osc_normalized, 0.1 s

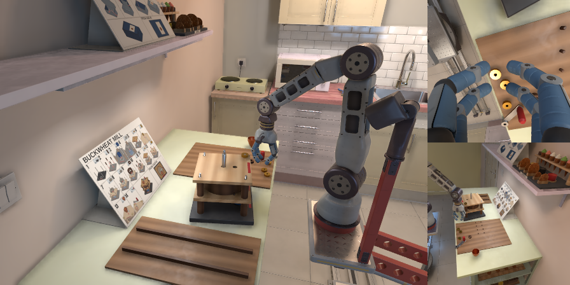R 618 -141 118, 0 0 -100, 97 -24 -1, 22, tips 19 -19 147, 18 19 146, -18 18 146, -18 -19 147. Base. Camera 552 1035 746, 22 -88 -43, -97 -25 1

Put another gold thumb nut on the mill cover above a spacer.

[-0.037, -0.059, -0.116, 0.004, 0.001, 0.267, 0.65, 0.000, 0.000, 0.000, 0.000, 0.000, 0.000, 0.000, 0.000, 0.000, 0.000, 0.000, 0.000, 0.000, 0.000, 0.000]
